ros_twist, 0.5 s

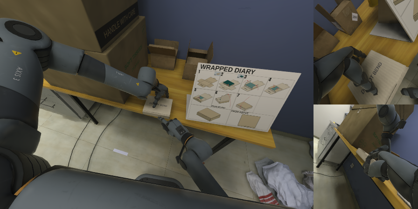R 416 1 735, 43 39 -82, 60 56 58, 0, tips 35 77 94, 30 110 121, 6 41 64, -13 38 59. L 555 54 788, -18 3 -98, -85 49 18, 70, tips 17 13 122, 29 -105 124, 6 -44 75, -13 -41 67. Base. Head 9 53. Camera 123 11 1330, 59 9 -80, 15 -99 0

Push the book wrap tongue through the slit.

right_twist: {linear: {x: -0.039, y: -0.034, z: 0.005}, angular: {x: 0.02, y: -0.02, z: -0.01}}
right_gripper: {position: 0.000}
right_thumb: {thumb_x: 0.000, thumb_y: 0.000, thumb_z: 0.000}
right_index: {index_x: 0.000, index_y: 0.000, index_z: 0.000}
right_middle: {middle_x: 0.000, middle_y: 0.000, middle_z: 0.000}
right_ring: {ring_x: 0.000, ring_y: 0.000, ring_z: 0.000}
left_twist: {linear: {x: -0.005, y: 0.015, z: 0.063}, angular: {x: -0.05, y: -0.09, z: -0.01}}
left_gripper: {position: 0.070}
left_thumb: {thumb_x: 0.000, thumb_y: 0.000, thumb_z: 0.000}
left_index: {index_x: 0.000, index_y: 0.000, index_z: 0.000}
left_middle: {middle_x: 0.000, middle_y: 0.000, middle_z: 0.000}
left_ring: {ring_x: 0.000, ring_y: 0.000, ring_z: 0.000}
cmd_vel: {linear: {x: 0.000, y: 0.000}, angular: {z: 0.000}}
head: {pan: 0.00, tilt: 0.00}
